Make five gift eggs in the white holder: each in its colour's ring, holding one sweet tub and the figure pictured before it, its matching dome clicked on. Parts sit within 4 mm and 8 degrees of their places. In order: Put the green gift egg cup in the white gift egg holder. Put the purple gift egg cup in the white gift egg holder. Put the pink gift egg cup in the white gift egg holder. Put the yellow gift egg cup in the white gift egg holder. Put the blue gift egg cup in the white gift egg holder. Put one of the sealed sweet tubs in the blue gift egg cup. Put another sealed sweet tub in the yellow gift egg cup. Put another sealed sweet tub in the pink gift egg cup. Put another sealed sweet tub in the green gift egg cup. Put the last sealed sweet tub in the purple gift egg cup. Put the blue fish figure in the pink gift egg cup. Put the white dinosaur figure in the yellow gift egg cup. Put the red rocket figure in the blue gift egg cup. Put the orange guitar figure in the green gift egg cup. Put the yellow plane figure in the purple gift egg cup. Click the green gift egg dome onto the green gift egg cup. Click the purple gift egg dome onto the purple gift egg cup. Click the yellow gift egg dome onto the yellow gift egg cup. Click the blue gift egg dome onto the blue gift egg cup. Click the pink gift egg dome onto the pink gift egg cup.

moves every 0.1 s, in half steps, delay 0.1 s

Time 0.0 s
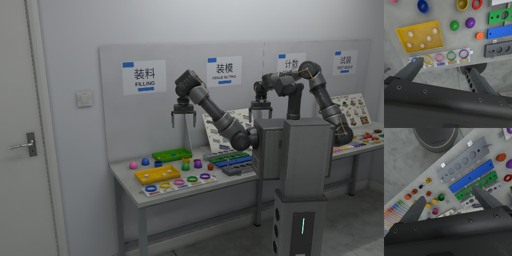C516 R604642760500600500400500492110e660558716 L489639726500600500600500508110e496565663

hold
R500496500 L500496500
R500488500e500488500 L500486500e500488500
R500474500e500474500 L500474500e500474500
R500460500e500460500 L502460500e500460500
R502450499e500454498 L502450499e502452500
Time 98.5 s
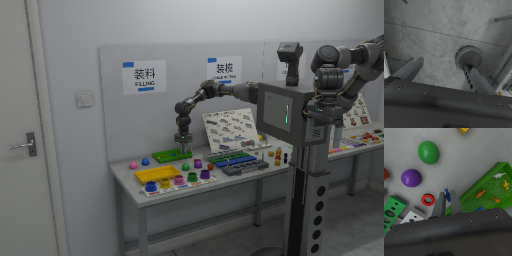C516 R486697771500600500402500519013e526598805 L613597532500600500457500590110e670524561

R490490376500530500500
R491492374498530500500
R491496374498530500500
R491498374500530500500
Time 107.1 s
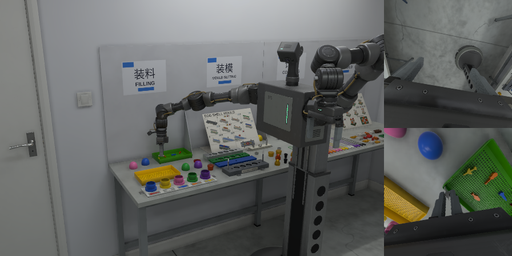C516 R451700773499599490506510599013e509608778 L613597532500600500457500590110e670523561

R516480387504474499500
R517486385502476499500
R515490386502476499500
R514492388502476500500
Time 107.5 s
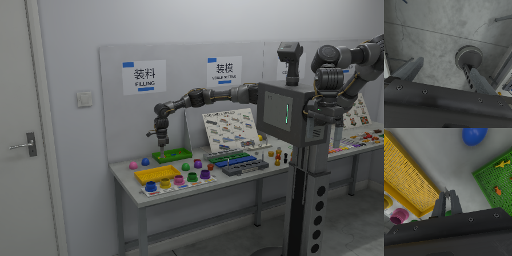C516 R454696751501600493489507599013e507606774 L613597532500600500457500590110e670523561

R515494386504474501500
R517496385504474501500e478490435
R517498385504474501500e478488427
R515500386504476501500
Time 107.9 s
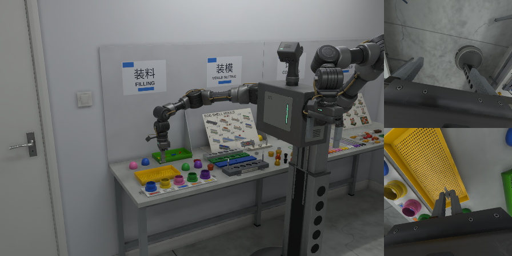C516 R457695729501600496472505596013e503604761 L613597532500600500457500590110e670523561

R515504386504476501500
R514508388504476501500
R516510389504474501500
R514516396503476503500
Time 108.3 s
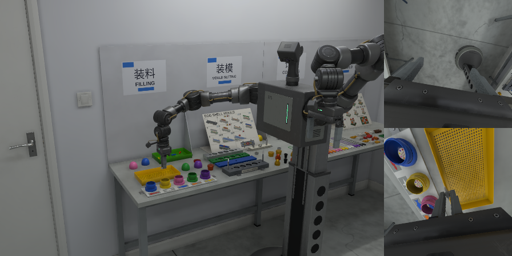C516 R460696706501600498456502590013e501605743 L613597532500600500457500590110e670523561

R512522413501480502500
R508524438501484502500
R505524462502490500500
R500518484500494500500
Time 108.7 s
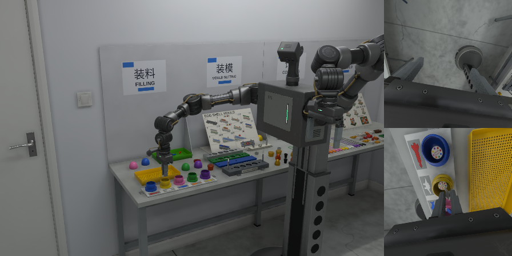C516 R463700690500600500444500583013e502608730 L613597532500600500457500590110e670523561

hold
hold
hold
hold
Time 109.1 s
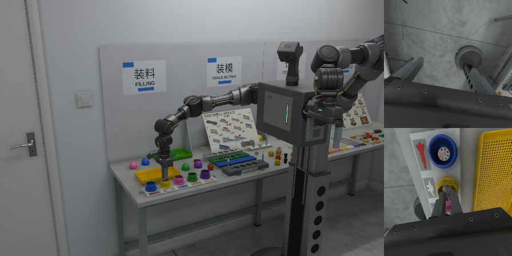C516 R463702689500600500443500582013e502609729 L613597532500600500457500590110e670523561

R502508499
R505516497
R503526497
R500528500
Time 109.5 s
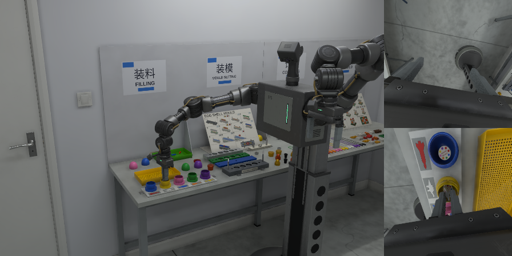C516 R463705689500600500443500582013e502611728 L613597532500600500457500590110e670523561

R500524500
R500516500
hold
hold
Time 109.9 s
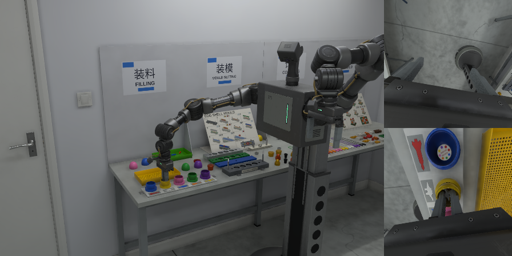C516 R463709689500600500443500582013e503613726 L613597532500600500457500590110e670523561

hold
R500500500500498500510
R500500500500498500504
hold
hold
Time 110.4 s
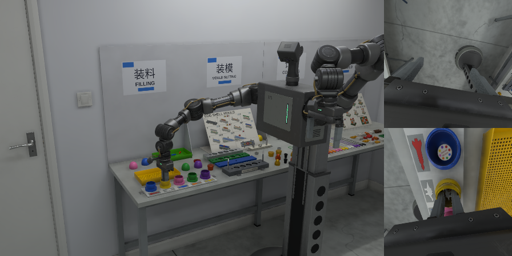C516 R463709689500600500442500582021e503613726 L613597532500600500457500590110e670523561

R500498500
R500486500
R501472502
R502458511500498500500
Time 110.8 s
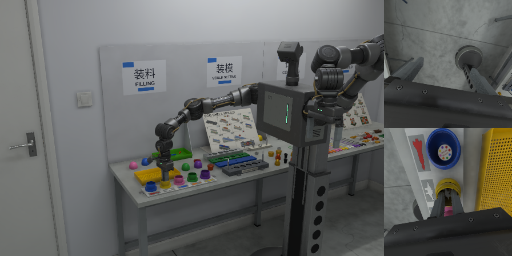C516 R463706689500600500442500582017e503612727 L613597532500600500457500590110e670523561

R505454524502494500500
R507460557502490499500
R510470587503486497500e491464582
R513478612503482495500e497460598
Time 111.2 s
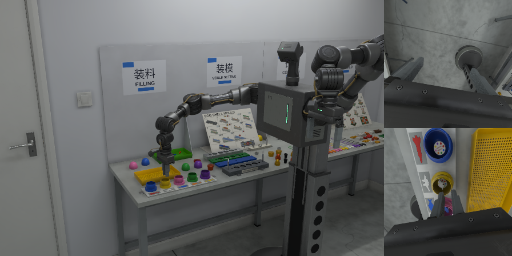C516 R464698699500600502437499578017e501605739 L613598532500600500457500590110e670523561

R517484619504480493500e502466595
R518490625506480493500
R516492623505480495500
R514496623505480495500
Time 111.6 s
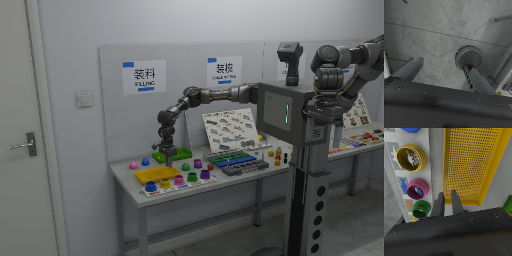C516 R467696722504600505427499569017e502600758 L613597532500600500457500590110e670523561

R514496624505480495500
R516498625505480495500
R516500625505480495500
R516502623505480495500
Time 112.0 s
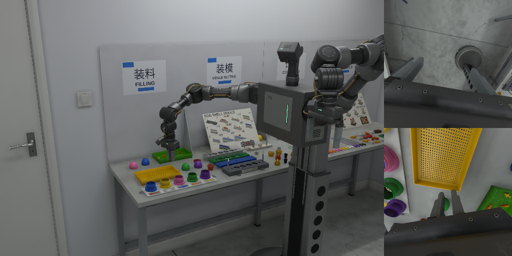C516 R470696747506599509418500558017e507598775 L613597532500600500457500590110e670523561

R514502623505482497500
R514502623507482497500
R514504624507480497500
R514506624507480497500
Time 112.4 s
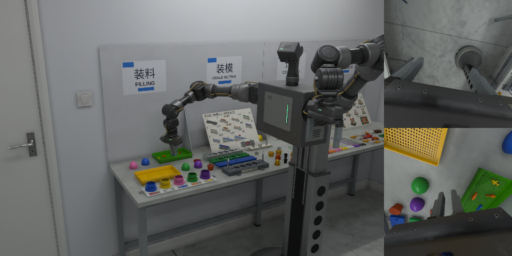C516 R472696771506599514411499546017e513597788 L613597532500600500457500590110e670523561

R514508623507480497500
R514510623507480497500
R514512623507480497500
R514516623507480497500
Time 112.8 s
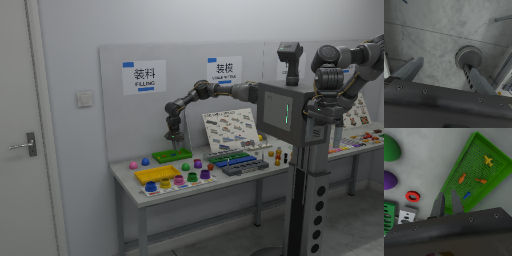C516 R475698795506598518406499534017e520597798 L613597532500600500457500590110e670523561

R513518620507480497500
R512522608507482497500
R510526589504486499500
R507526559504490501500
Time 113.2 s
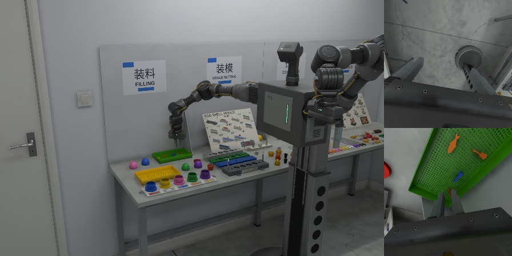C516 R477703817505597523403500522017e524600802 L613597532500600500457500590110e670523561

R503522531504494501500
R502514511502496500500
hold
R500500500
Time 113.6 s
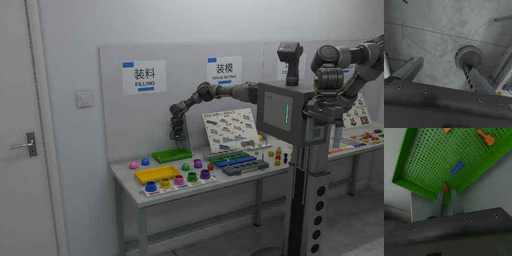C516 R478706821504597524402500519017e524602802 L613597532500600500457500590110e670523561

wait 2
R502510499500504500500
R502522499498508500500
R502532499
R502534500500504500500
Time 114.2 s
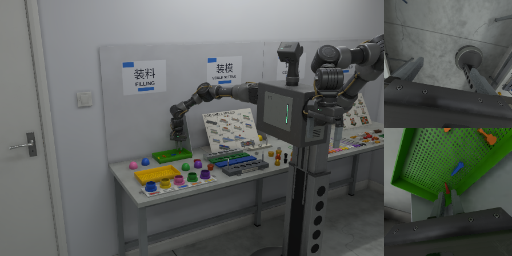C516 R478708821505597523402500522017e523604801 L613597532500600500457500590110e670523561

R502530500
R502520500
hold
hold
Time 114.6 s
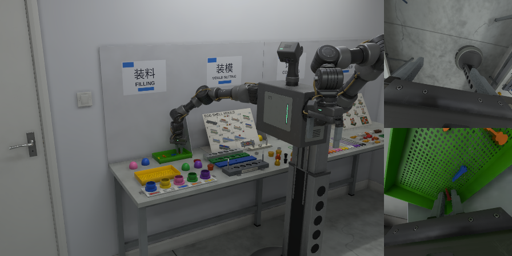C516 R478714821505597524403500523017e522607799 L613597532500600500457500590110e670523561

R500500500
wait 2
R500500500500502500483
hold
R500498500500500500500
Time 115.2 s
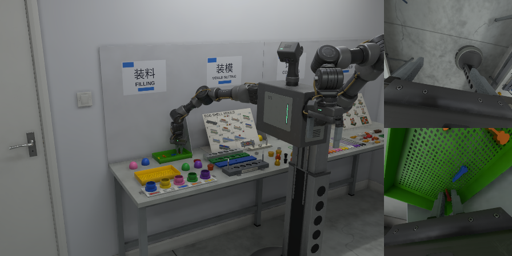C516 R478714821505597523403500524017e522607799 L613597532500600500457500590110e670523561

hold
hold
hold
R500494500
R500480500
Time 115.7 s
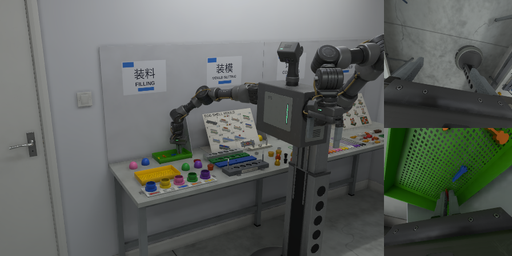C516 R478713821505597523403500523006e522607799 L613597532500600500457500590110e670523561

R500460500
R500442500
R500442490500504500500
R498460475498512500500
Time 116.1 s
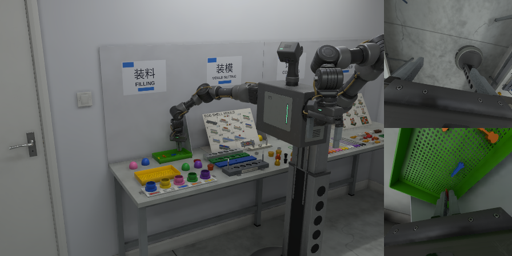C516 R478705821505597523403499524006e525601803 L613597532500600500457500590110e670523561

R494480449498522500500
R489490425496532499500
R484494410496538501500
R486494404496540501500
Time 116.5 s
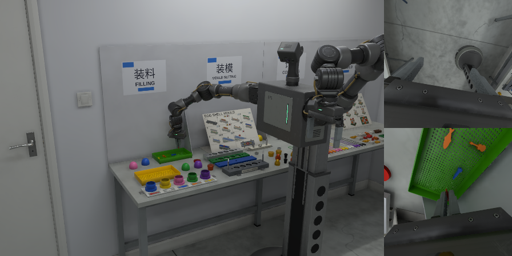C516 R477701810509598520408500539006e521600799 L613597532500600500457500590110e670523561

R486496402496540501500
R486496404495540503500
R485496406495542503500
R486496404497542503500
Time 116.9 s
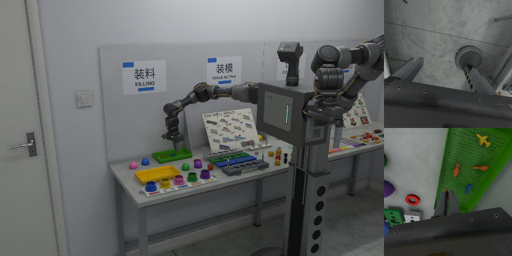C516 R474700791512598515422500563006e516601792 L613597532500600500457500590110e670523561

R484496402497542503500
R486498404497540503500
R484496404497542505500e473494457
R484496404497540505500e474490455
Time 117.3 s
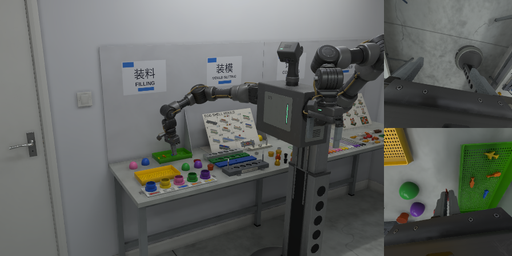C516 R471699772513599509443500582006e511602784 L613597532500600500457500590110e670523561

R482496403497540505500
R484498404497542503500
R484498404497542503500
R483498406499540504500
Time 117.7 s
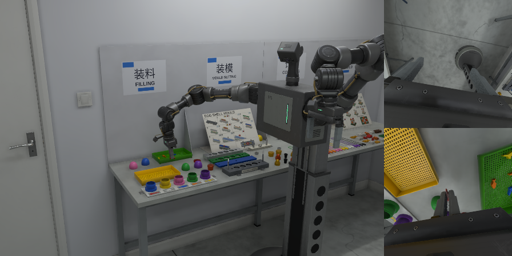C516 R468699753512599504469500595006e507603774 L613597532500600500457500590110e670523561

R483500406499540506500e481504448
R484498404499542506500e480500444
R484498404499542506500e485500443
R483498406501542506500
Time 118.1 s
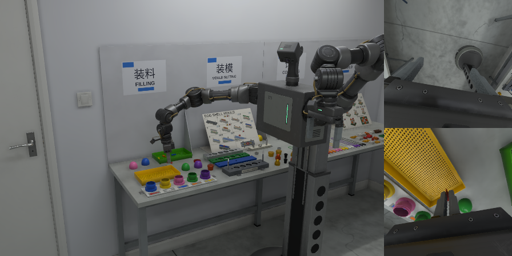C516 R465699734509600500496500600006e503603763 L613597532500600500457500590110e670523561

R483498406501540504500
R483498406501540504500
R481498405501540504500
R483500406501542506500
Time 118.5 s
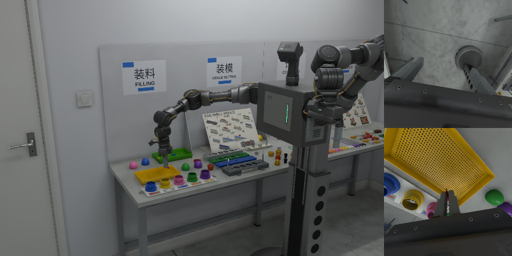C516 R461698715506600499524500597006e501606748 L613597532500600500457500590110e670523561

R483502406503542507500
R485502406503542505500e503504402
R484500412503538505500e504498396
R483500422501534504500e508504403
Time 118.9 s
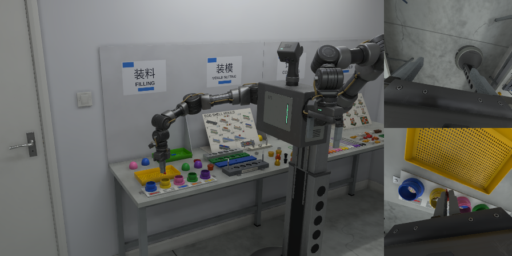C516 R458699697502600499550500586006e501607730 L613597532500600500457500590110e670524561

R490504440501526502500
R494508464501516502500
R496506483501508502500
R497504495
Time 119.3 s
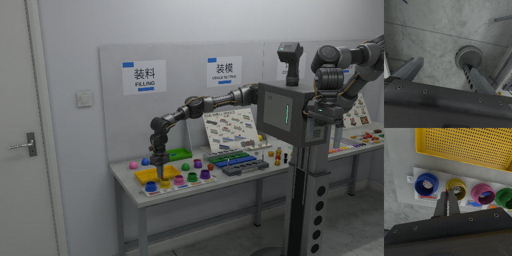C516 R456699686500600500563500577006e504609717 L613597532500600500457500590110e670524561

hold
hold
hold
B504500500
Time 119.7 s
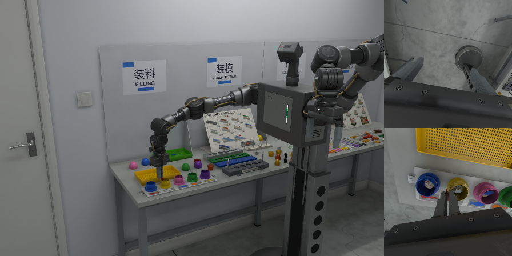C516 R456700686500600500564500577006e504609717 L613597532500600500457500590110e670524561

B516500500
B530500500
B536500501
B530500501
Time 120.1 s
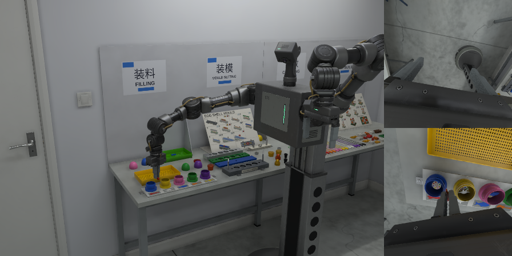C516 R447699681499600500564500577006e495609713 L604597528500600500457500590110e660524557

B516500501
hold
hold
hold
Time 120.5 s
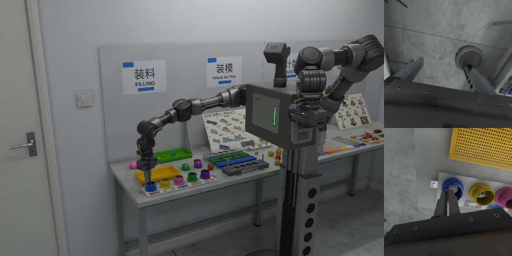C516 R442700679500600501564499577006e490609712 L599598525501600500457500590110e658524555

hold
hold
hold
hold
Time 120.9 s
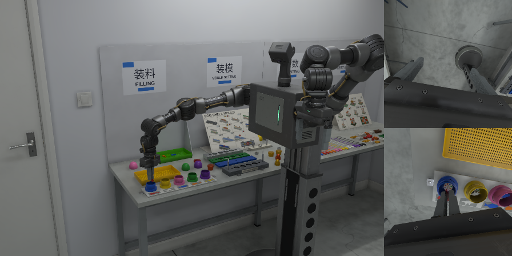C516 R443700679500600500564500577006e491609710 L600598525500600500457500590110e657524555

hold
hold
hold
R502508499
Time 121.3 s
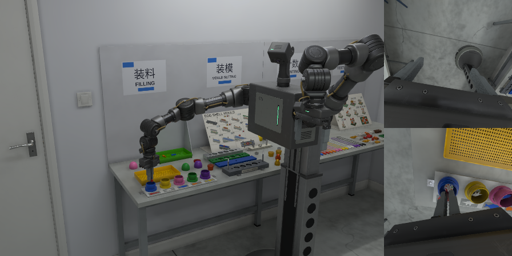C516 R444699680499600500564500577006e491609711 L601597526500600500457500590110e657524555

R505516495
R509524498
R510528500
R508530502
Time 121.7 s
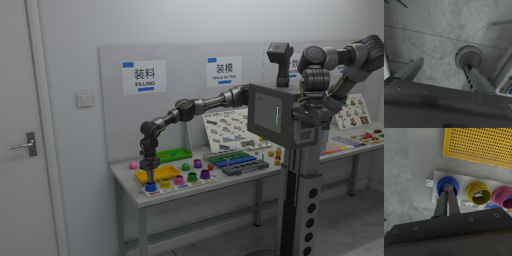C516 R445704679500600500564500577006e491611711 L600597526500600500457500590110e657524555

R502528499
R499522498
R500516500
R500508500
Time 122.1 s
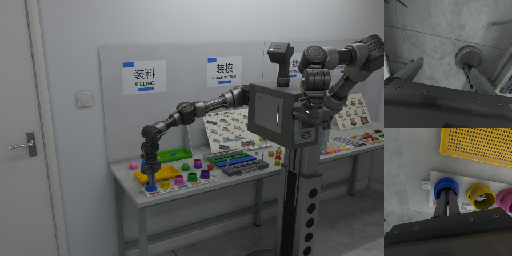C516 R445708679500600500564500577006e492615709 L600597526500600500457500590110e657524555

hold
hold
hold
hold
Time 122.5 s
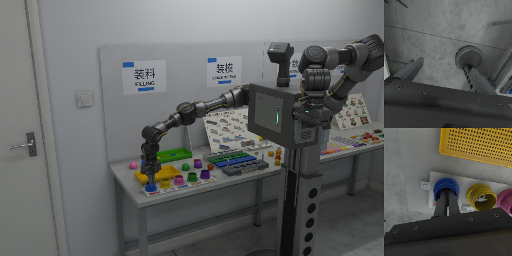C516 R445708679500600500564500577006e493615709 L600597526500600500457500590110e657524555

R500500500500500500510
R500498500500500500506
hold
hold
